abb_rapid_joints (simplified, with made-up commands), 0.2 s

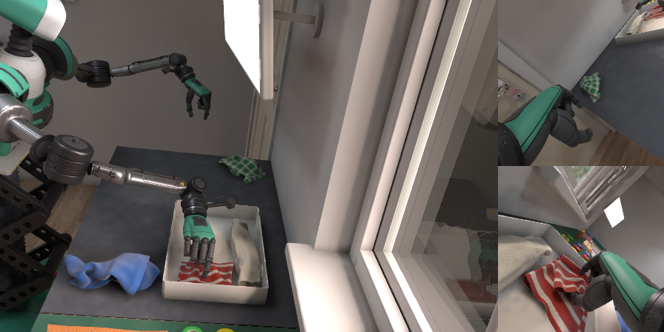R joints 89 37 -99 61 27 -95 106, 646 -451 36, 0 -49 -87, 25 -85 47, 24, tips 15 19 124, 15 74 126, 6 43 74, -10 40 66, -21 39 60. L joints 48 59 -19 94 82 -69 -14, 589 324 147, 7 -15 -99, -86 49 -14, 31, tips 15 -15 124, 15 -78 125, 6 -43 74, -10 -40 66, -21 -39 60. Torso joints 186. Base. Camera 620 -1410 808, 10 89 -44, 99 -4 13
T_ROB_R: MoveAbsJ [88.7,36.9,-99.0,60.6,27.2,-94.6,106.3], v10, fine, tool0;
T_ROB_R: g_MoveTo 24.3;
T_ROB_R: Set_thumb [14.9,19.4,124.2];
T_ROB_R: Set_index [15.1,74.4,125.5];
T_ROB_R: Set_middle [6.2,43.2,74.4];
T_ROB_R: Set_ring [-9.5,39.9,65.9];
T_ROB_R: Set_little [-21.2,39.0,60.1];
T_ROB_L: MoveAbsJ [48.1,58.9,-19.5,93.5,81.5,-68.9,-14.4], v10, fine, tool0;
T_ROB_L: g_MoveTo 30.7;
T_ROB_L: Set_thumb [14.9,-15.1,124.2];
T_ROB_L: Set_index [15.3,-78.1,125.5];
T_ROB_L: Set_middle [6.3,-43.5,73.9];
T_ROB_L: Set_ring [-9.9,-40.0,66.3];
T_ROB_L: Set_little [-21.5,-39.2,59.7];
Set_torso [186.0];
Set_base [0.0,0.0,0.0];

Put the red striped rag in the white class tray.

T_ROB_R: MoveAbsJ [88.3,35.5,-99.7,58.9,25.6,-95.4,107.7], v40, fine, tool0;
T_ROB_R: g_MoveTo 20.4;
T_ROB_R: Set_thumb [14.9,22.4,124.2];
T_ROB_R: Set_index [15.1,70.9,125.5];
T_ROB_R: Set_middle [5.4,43.3,74.2];
T_ROB_R: Set_ring [-9.6,40.0,65.4];
T_ROB_R: Set_little [-21.2,39.0,60.4];
T_ROB_L: MoveAbsJ [48.1,58.9,-19.5,93.5,81.5,-68.9,-14.5], v10, fine, tool0;
T_ROB_L: g_MoveTo 31.0;
T_ROB_L: Set_thumb [15.1,-14.7,124.6];
T_ROB_L: Set_index [15.2,-77.8,125.6];
T_ROB_L: Set_middle [5.6,-43.5,74.0];
T_ROB_L: Set_ring [-10.0,-40.1,66.6];
T_ROB_L: Set_little [-21.3,-39.2,59.8];
Set_base [0.0,0.1,0.0];
